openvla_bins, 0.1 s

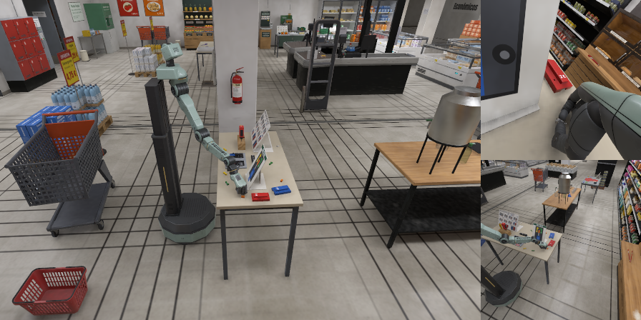R 7 250 2037, 0 85 52, 56 43 -70, 0, tips 23 41 128, 25 67 131, 8 52 80, -13 49 72. Base. Camera 2133, 0 -85 -52

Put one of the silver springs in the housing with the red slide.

128 128 128 128 128 128 1 128 128 128 128 128 128 128 129 128 128 128 128 128 128 128
